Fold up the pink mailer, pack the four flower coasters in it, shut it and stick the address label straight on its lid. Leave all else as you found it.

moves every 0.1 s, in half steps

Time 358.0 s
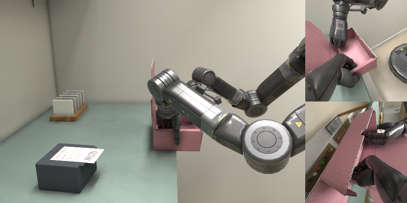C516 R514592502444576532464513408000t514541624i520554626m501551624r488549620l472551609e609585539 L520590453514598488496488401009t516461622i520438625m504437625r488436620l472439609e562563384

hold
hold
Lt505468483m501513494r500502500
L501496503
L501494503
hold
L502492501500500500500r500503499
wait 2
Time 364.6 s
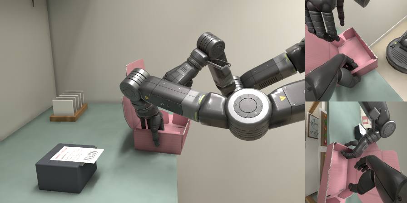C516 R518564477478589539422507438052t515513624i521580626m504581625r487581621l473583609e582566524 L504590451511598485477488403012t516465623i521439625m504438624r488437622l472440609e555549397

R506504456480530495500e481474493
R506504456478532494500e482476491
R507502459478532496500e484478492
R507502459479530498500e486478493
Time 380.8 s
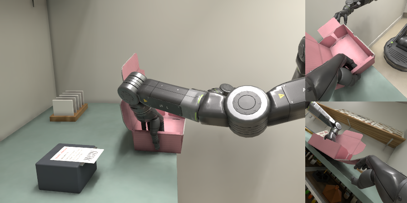C516 R535587530432565466442424471034t516532624i521577627m504586626r487591621l472592608e656586553 L504593450510598485470489405003t516461623i520442625m503443624r487445621l472443609e555548399

R491422451512490479500
R487434454514482476500t500494499i500499499m500495500r500494500l500494500
R485452459514476476500i500498499m500498500r500496500l500496500
R502502501498500499500 L500498500500500500500
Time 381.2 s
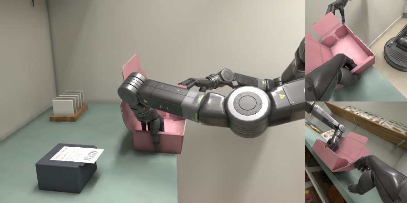C516 R534577523441574468436432463054t515511624i521581625m504581625r487583622l472584609e650575565 L504593449510598485470489405003t516461623i520442625m503443624r487445621l472443609e555548399

R500498500 L501498503
Ri500501500
hold
Ri500502500
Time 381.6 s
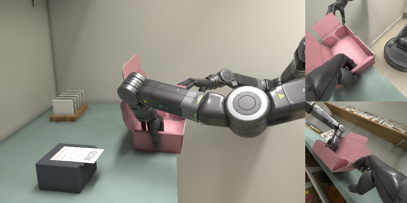C516 R533577523441574467436432464054t515512624i521581625m504581625r487583622l472584609e650575566 L504593450510598486470489405003t516461623i520442625m503443624r487445621l472443609e555548399

B500501499
B499510499
B498525500
Lt501463478m501509496r501502500 B497537500
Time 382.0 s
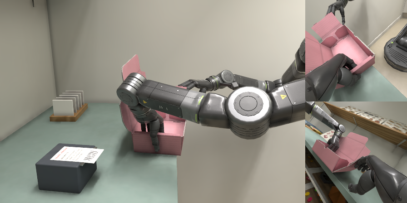C516 R533578518441573467436432464054t515512624i521581625m504581625r487583622l472584609e650575561 L504593444510598485470489405003t516461623i520442625m503443624r487445621l472443609e555548394

Ri501502500 L501498485 B497539500
Ri501502501 B497531500
Lr500504499 B498515500
hold
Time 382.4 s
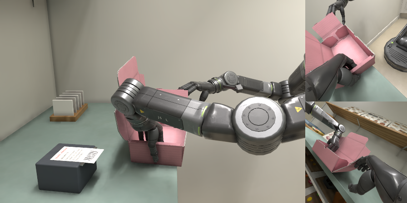C516 R532577503441574468436433463055t515512624i521582626m504581625r487583622l472584609e649575548 L503593430510599487470491405003t516461623i520442625m504443624r488444622l472443609e554548381

hold
R502500505500500500500i500501500
R500494491
hold
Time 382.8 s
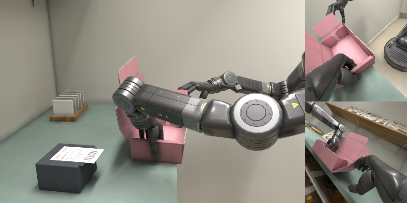C516 R533577506441574467436432464055t515512624i521582626m504581625r487583622l472584609e649575548 L503593433510598486470489405003t516461623i520442625m504443624r487445622l472443609e554548381

hold
R503498499i500501499
hold
hold
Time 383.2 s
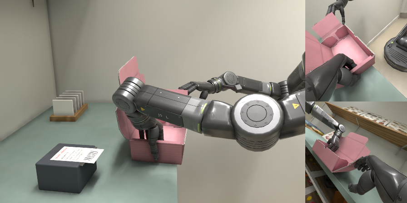C516 R533577506441574467436432464055t515512624i521582625m504581625r487583622l472584609e649575548 L503593433510598486470489405003t516461623i520442625m504443624r487445622l472443609e554548381

R505498518507498490500t500498501i500503500m500502501r500502500l500502500 L502498496500500500500
R510498538513496478500t500497500i500504500m500503500 L502498496
R512498548516496472500 L502500501490500502500
R513500546513496473500t500501500i499500500m500499500r500499500l500499500 L502500505482500505500
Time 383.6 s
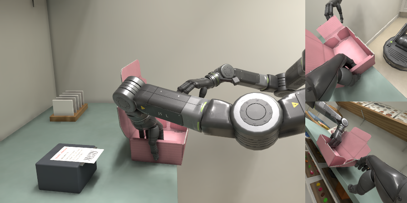C516 R535578515454585473427447456060t515510624i521585625m504584625r487584622l472586609e648568554 L503593433510598481470485406003t516460623i520442625m504443624r487444622l472443609e554548382

R509506545511498478500i500499500 L504500506480500504500
R507514541507500486500i500498500 L503502504480500504500
R504524538506502492500
R502528532504504497500r500499500l500499500 L503500499
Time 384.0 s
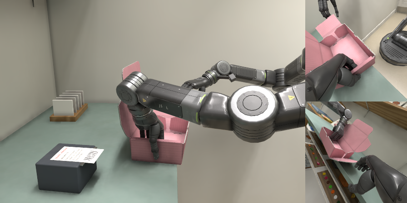C516 R536583524462590478423456454056t515511625i521583625m504582625r487583622l472585609e647562557 L503593434508596472470475408003t516461623i520442624m504443624r487445622l472443609e554545386

R494506504500498500500i500499500
R486476473500488500500
R483460458502480501500
R483458454500476500500
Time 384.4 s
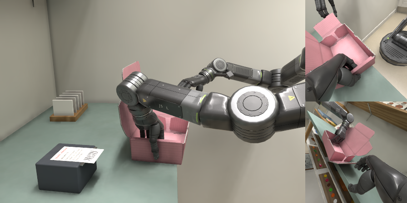C516 R533578519464590474428456447055t515511625i520581625m504582625r487582622l472584609e642563557 L503593434508596472470475408003t516461623i520442624m504443624r487445622l472443609e554545386

R481464448500474500500
R480468441500472500500i501501501
R480474441501474498500
R483478440500476500500 L501500498497500501500
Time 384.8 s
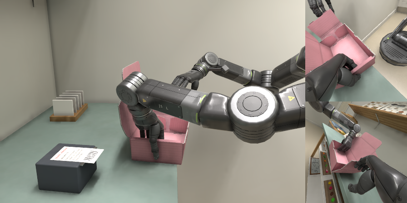C516 R529572509470590468438456435055t515511625i521581626m504582625r487582622l472584609e629565553 L503593434508596472470475408003t516461623i520442624m504443624r487445622l472443609e554545386

R483484440502476501500i501501500 Li500521490m501508497
R485488444502478501500
R491492464500488500500
hold
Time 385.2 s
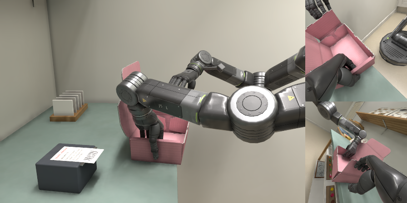C516 R526570498475590464448457426055t515511625i522581626m504582625r487582622l472584609e619566549 L503593434508596471470475408003t514461623i516442624m504442624r487444622l472443609e554545386

hold
Ri500502500
R502498496500498500500t500501500i500500499m500498500r500498500l500498500
R493500488503486499500t500505500i499498500
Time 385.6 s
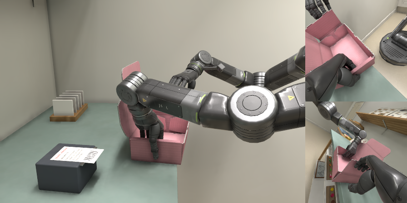C516 R527570498475590464448456426055t515511625i521581626m504582625r487582622l472584609e618566549 L503593434508595471470475408003t514461623i516442624m504442624r487444622l472443609e554545386

R479500479505474498500t500514498i499493499m500496499
R471500472508466497500t501523496i499488499m500494499
R472502471509464495500t500498500i500502500m499500500
R468508464511466496500m500503501
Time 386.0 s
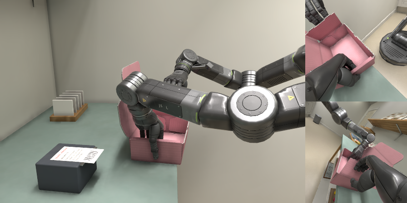C516 R521571492487593464469462413036t516524623i521574625m504576625r487581622l472582609e604563542 L503593434508595471470475408003t514461623i516442624m504442624r487444622l472443609e554545386

R464518460513468495500m500505501
R467530459515476496500
R474538463515488496500i500505500m500501500r500499500
R486540473516496495500i500504500
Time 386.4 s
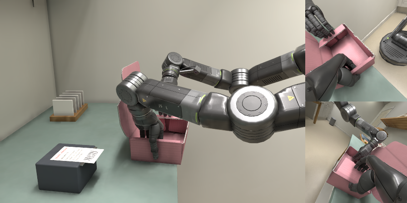C516 R514578484495596473482472406050t515514624i521580625m504579625r487580622l472582609e591560533 L503593434508596471470475408003t514461623i516442624m504442624r487444622l472443609e554545386

R496534485518498495500t500501500i500501500m500500501r500498500l500499500
R505532494519500494500m500501501r500499500
R508530497518500491500t500507499i500497500m500499500r500495500l500495500
R503526499518500491500t501514499i500494500m500497500
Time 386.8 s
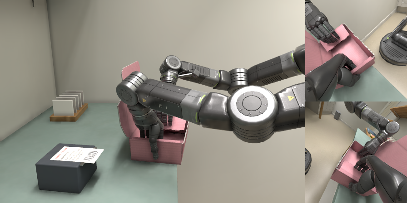C516 R515585484501599486481486403048t515516624i521579625m504579625r487577622l472579609e589559531 L503593434508596471470475408003t514461623i516442624m504442624r487444622l472443609e554545386

R495520502516500490500t500509499i500496500m500498499
R490516502512500493500i500497500m500497500r500497500l500497500
R490516502510500494500i500498500
R492514503509500495500t499507499i500496500m500496500l500497500
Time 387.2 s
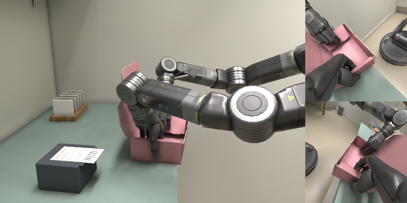C516 R513589485506600494481496402041t516520624i521575625m504577625r488574622l472575609e585557528 L503593434508596471470475408003t514461623i516442624m504442624r487444622l472443609e554545386

R494512504506500496500t499508499i500495500m500496500
R495508502506500496500t500510499m500496500r500498500l500498500
R495508502t500511498i500495499m500496499r500498500l500497500
R497506501501500498500t500512498i500494499m500495499
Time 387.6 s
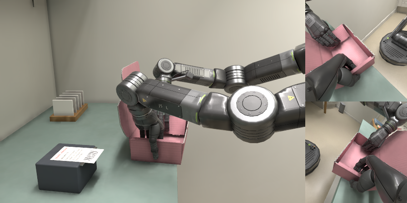C516 R512591486509600498481500402032t516525623i521571625m504573624r488572622l472572609e583555526 L503593434508596471470475408003t514461623i516442624m504442624r487444622l472443609e554545386

R498506499497500496500t500513497i500493498m500495499r500498500l500497500
R499504497
R499504497496502498500t500514497i499494499m500496500r500498500l501498500
R497504496496500498500t499515497r500498500
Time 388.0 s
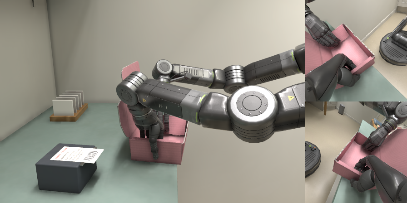C516 R512592487511599496481499402026t516527623i521568624m504569624r488570622l472570609e583555525 L503593434508595471470475408003t514461623i516442624m504442624r487444622l472443609e554545386

R498504495496500498500t500515496i499494499r500498499
R498504495496500498500t500517496i500493499m500496499r500497499l500498500
R498504495496500498500t500518495i500493499m500495499l500498500
R500504496t500519495i500493499l500498500
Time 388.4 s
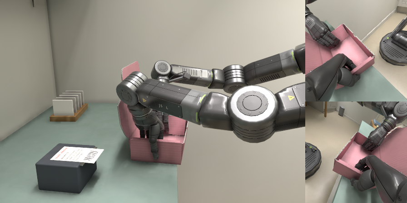C516 R512592487513599495481497402021t516530623i521565624m504566624r488567621l473568609e582554524 L503593434508595471470475408004t514461623i516442624m504442624r487445622l472443609e554545386

R500504496497500501500t500520494i500492498m500495499r500499500l500498500
R502502496t500520494r500499500
R502502496497500501500t500521493i500491497m500495499l500498500
R500502496496500500500t500522493i499490497m500494499r500499500l500498500
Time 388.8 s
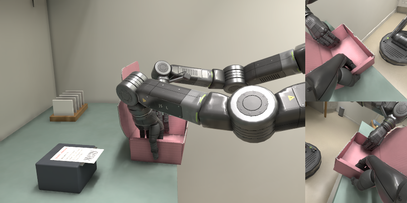C516 R512592488513599494481497402016t516533623i521564624m504565624r488566621l473566609e582555524 L503593434508595471470475408004t514461623i516442624m504442624r487445622l472443609e554545386

R500500496t501522492i499489497m500493498r500499500l500498500
R502500496t501522492i499489497r500498500
R501500498t501522491i500489496 Li503522490r500502499
R501500498496500503500t501524490i500486495m500492497r500498500l500498500
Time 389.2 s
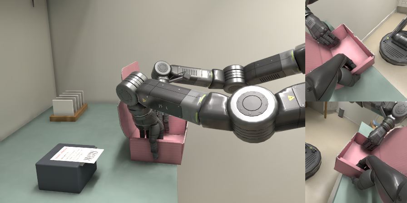C516 R512593489513599493481496402012t516536622i521563624m504564625r488565621l473564609e582555524 L503593433508595471470475408004t515461623i519442624m504442624r487445622l472443609e554545386

R501500498t501524490i500485495m500491497r500498500 Lt503463477i502521491m500508497
R502498501t501525490r500497500l500498500 Lt502462477i500518492r500503499
Rt501526489i499484494m501490496r500497499l500498499 Li498517493m500507497
R502500501497500501500t501526488r500496499l501497499 Li496515494
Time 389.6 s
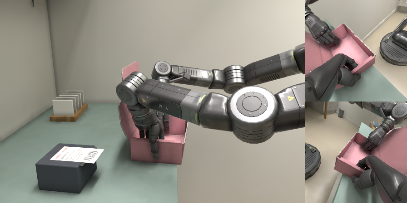C516 R512592489512599492482494402011t516537622i521562625m504563625r487564621l472563609e583555525 L503593434508596471471475408004t516461623i522442625m504443624r486445622l472443609e554545386

R503500504t502527487i499483493
Li499519492r501502499
Rt502528487i499482493m500489495r501496499l500499500
Rt502529486i499480492m500488495r501496499
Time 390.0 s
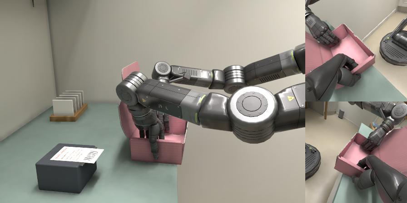C516 R512593489512599491482493402009t516538622i521562624m505563625r487563621l473563609e583555525 L503593434508596471471475408004t516461623i524442625m504442624r487444622l472443609e554545386

Li496516493r501504499
Rt502530485i500480492m500488495r500495499l501498500
Rt502531484i500480492l501497500
Li499519492r500503499
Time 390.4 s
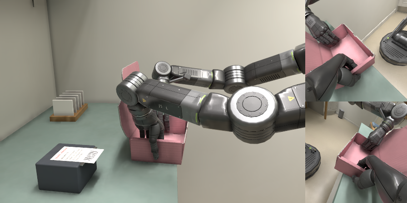C516 R512593490512599491482493402007t516539622i522560624m504561624r488562621l473562609e583555525 L503593434508596471471475408004t516461623i520441625m504442625r487444622l472443609e554545386

Ri499480491r500495498
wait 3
Rm501489495l500497499
hold
hold
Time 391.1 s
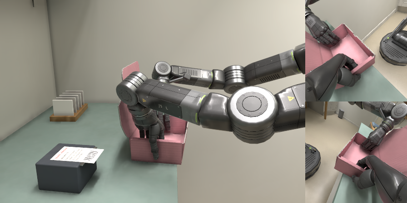C516 R512593490512599491482493402006t516539622i524560624m504561624r487561621l473561609e583555525 L503593434508596471471475408004t516461623i523441625m504442624r487444622l472443609e554545386

R503498504495498502500 L510500503498496499500
R503498508490494502500 L518500504498494499500
R502498510487494503500 L522500506500494500500
R503496508487492503500 L522500506500492500500
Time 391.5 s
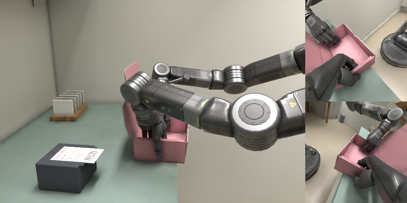C516 R513593491512598485486486402005t516540622i524559624m504560624r487561620l473561609e583555525 L506593435509596472475475406004t516461623i523441625m504442624r487444622l472443609e555548383

R503496508488492501500 L522500506498492499500
R501496507488492501500 L522500506498492499500
R501496507487492503500t501529485r501495498l501497499 L522500506498492499500
R501494507488494501500 L520500505500492500500
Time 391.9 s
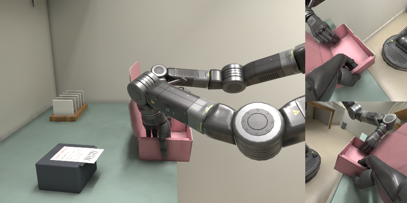C516 R513593493513597477493478403004t516540622i524559624m504560624r488561620l473562609e581553523 L510593436511595472481475405004t516461623i523441625m504442624r487444622l472443609e556552380

R501494503493498501500 L513500504
hold
hold
B504500500
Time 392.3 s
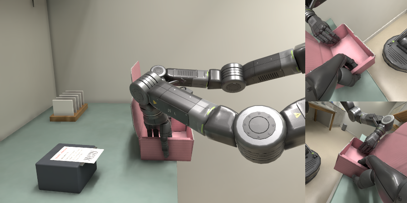C516 R513593494513596476494477403004t516540622i524559624m504560624r488561620l473562609e581553523 L510593437511596473483475405004t516461623i523441625m504442624r487444622l472443609e556554379

B514501500
B526503500
Rt501528486i496480491l502496499 B533503500
B532503500
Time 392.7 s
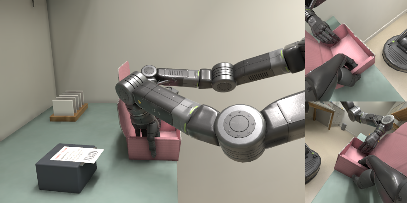C516 R503593494513596476494477403004t516540622i523559624m504560624r488561620l473562609e571552523 L501593437511596473483475405004t516461623i523442625m504442624r487444622l472443609e547553380

R499494497497500501500 L503500499 B522502500
R506494496t501527486i499481491l501497499
Lt502462476
hold
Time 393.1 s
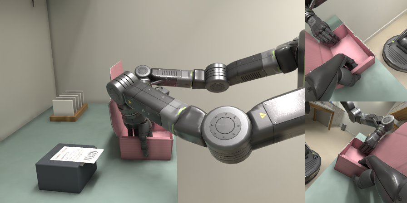C516 R497593495513596476494476403004t516540621i522559624m504560624r488561620l473562609e565553524 L495593437511596473483475405004t516461623i523441625m504442624r487445622l472443609e541554379

hold
hold
hold
hold
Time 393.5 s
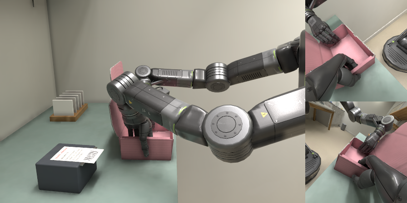C516 R498593495513596476494476403004t516540622i523559624m504560624r488561620l473562609e565552523 L496593438511596473482475405004t516461623i523441625m504442624r487445622l472443609e541554380

hold
R501490494509502504500t500517493i498488495m500494497r500497499l501499500
R498486490520502510500t500503499i499498499m500499499r500499500l500499500
R497484487525502512500t500499500i500501500m500501500r500501500l500501500 Lt502463477r501504498
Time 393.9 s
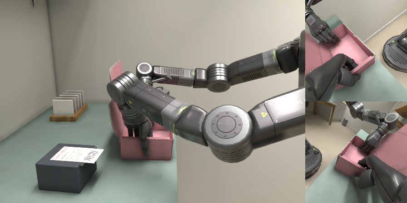C516 R497592494509599485494486401007t516538622i522559624m504560624r488561621l474562609e566553525 L496593438511596473483475405004t516461623i523441625m504442624r487445622l472443609e541554380

R499486488523500511500t500499500i501502500m500502500r500502500l500502500
R498486490523500511500t500500499i501503500m500503500r500503500l500503500
R498482490524500510500t500501499i501504500m500503500r500503500l500504500
R499462493512502508500t500495500i500506501m500505501r500506500l500506500 Lt502462477r501505498
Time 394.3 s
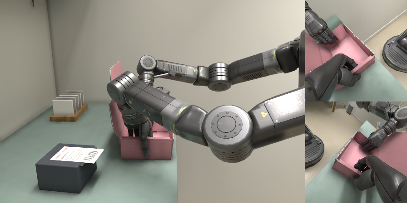C516 R496588493501600502495502400016t516532623i524564624m504564625r488564621l473566609e568553527 L496593438511596473483475405004t516461623i523441625m504442624r487445622l472443609e541554380

R500442500497502505500t500493501i499506501m500505501r500505501l499505500
R504430520492500503500t499493501i498506501m500505501
R505434536490500502500t499494501i498503500m500503500l499502500
R504458529t499497501i498500500
